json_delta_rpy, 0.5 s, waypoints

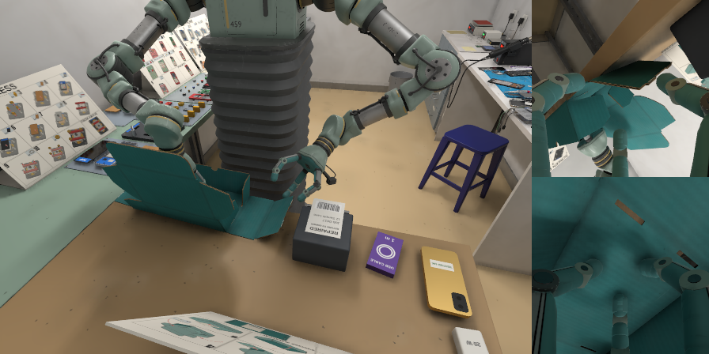R 473 -94 18, 1 0 -100, -100 -5 -1, 45, tips 0 -30 147, 27 15 147, -26 15 147. L 398 188 48, 80 -44 -40, 51 86 8, 84, tips 0 50 146, 43 -25 147, -43 -25 146. Base. Camera 984 330 555, -75 -26 -61, -29 95 -4

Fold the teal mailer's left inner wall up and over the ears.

{"right": {"position": {"x": -3.9, "y": -0.6, "z": -9.3}, "rotation": {"roll": 0.0, "pitch": 0.1, "yaw": -0.2}, "grip": 0.37, "index": {"index_x": 1.0, "index_y": 4.0, "index_z": 2.0}, "middle": {"middle_x": -6.1, "middle_y": 5.9, "middle_z": 2.8}}, "left": {"position": {"x": 37.8, "y": -4.5, "z": -4.9}, "rotation": {"roll": -0.1, "pitch": 0.0, "yaw": -0.5}, "grip": 0.49, "thumb": {"thumb_x": 0.0, "thumb_y": -7.6, "thumb_z": 0.0}, "index": {"index_x": -7.4, "index_y": 4.3, "index_z": 0.0}, "middle": {"middle_x": 7.6, "middle_y": 4.9, "middle_z": 0.0}}}
